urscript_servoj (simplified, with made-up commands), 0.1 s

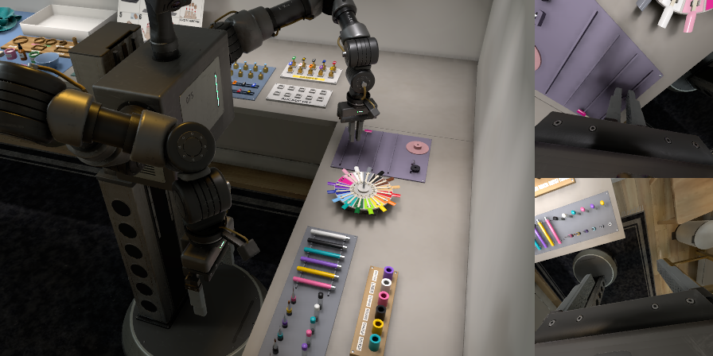R joints -8 136 5 124 -56 33 140, 369 -462 284, 0 0 -100, 0 -100 0, 110. L joints 110 50 -126 117 -66 2 -85, 451 360 74, 0 -1 -100, -85 -52 0, 10. Torso joints 676. Base. Camera 692 -995 1023, -29 72 -63, 94 34 -3
right: servoj([-0.1346, 2.3806, 0.0826, 2.1682, -0.9753, 0.5826, 2.4449])
right: rq_move(0)
left: servoj([1.9212, 0.8775, -2.2029, 2.0449, -1.1476, 0.0427, -1.4844])
left: rq_move(232)
set_torso([0.676])
set_base([0.000, 0.000, 0.0000])

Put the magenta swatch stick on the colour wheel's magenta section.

right: servoj([-0.1349, 2.3810, 0.0822, 2.1673, -0.9756, 0.5826, 2.4439])
left: servoj([1.9361, 1.0184, -2.2417, 1.9711, -1.1740, 0.0376, -1.1932])
set_base([0.000, 0.000, -0.0001])
